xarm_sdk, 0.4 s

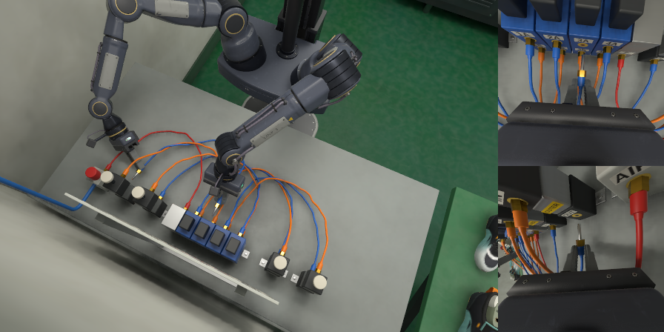R 632 -273 47, 40 63 -67, -1 -73 -68, 13. L 627 44 106, 39 0 -92, 0 -100 0, 13. Base. Camera 812 226 1060, -32 -15 -94, -43 90 0
right.set_servo_cartesian([631.6, -272.8, 46.6, -134.5, -16.6, -16.7])
right.set_gripper_position(97)
left.set_servo_cartesian([626.7, 44.1, 105.7, 179.8, -23.0, 0.0])
left.set_gripper_position(97)
base.move(0.0, 0.0, 0.0)

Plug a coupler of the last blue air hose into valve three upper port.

right.set_servo_cartesian([634.9, -265.1, 39.4, -134.7, -16.5, -16.8])
right.set_gripper_position(0)
left.set_servo_cartesian([629.3, 44.3, 98.9, 179.8, -23.1, 0.1])
left.set_gripper_position(0)
